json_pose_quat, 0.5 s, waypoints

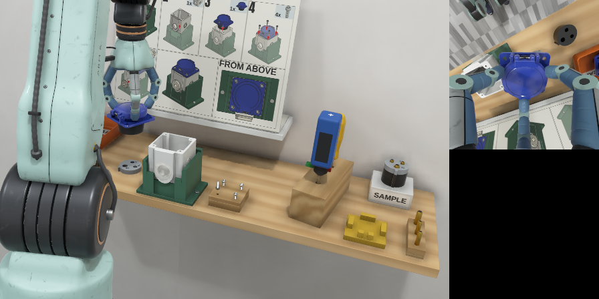R 394 124 177, 0 1 -100, 83 55 0, 64, tips 0 -40 146, 35 21 146, -34 19 146. Base. Camera -482 -350 591, 85 26 -46, 32 -95 6
{"arm": {"position": [0.394, 0.124, 0.177], "rotation": [0.004, -0.474, -0.881, -0.001], "gripper": 0.064, "thumb": [0.000, -0.040, 0.146], "index": [0.035, 0.021, 0.146], "middle": [-0.034, 0.019, 0.146]}, "base": [0.000, 0.000, 0.000]}

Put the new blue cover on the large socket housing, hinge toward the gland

{"arm": {"position": [0.396, 0.031, 0.195], "rotation": [0.004, -0.266, -0.964, 0.000], "gripper": 0.049, "thumb": [0.000, -0.017, 0.139], "index": [0.006, 0.002, 0.134], "middle": [-0.005, 0.003, 0.134]}}
